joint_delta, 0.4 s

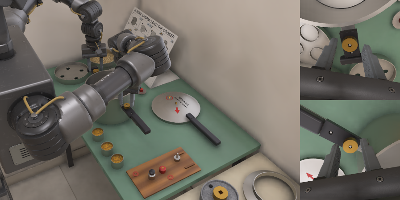R joints 101 -11 -108 86 -71 12 142, 465 69 148, 0 0 -100, -71 71 0, 35. L joints 111 51 -125 115 -68 4 -141, 460 376 147, 0 1 -100, -93 36 0, 44. Torso joints 747. Base. Camera -13 -851 988, 42 66 -62, 85 -52 3

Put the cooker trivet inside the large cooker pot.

R572561532700509512594500 L557579492494442529521558 T499 B500500500
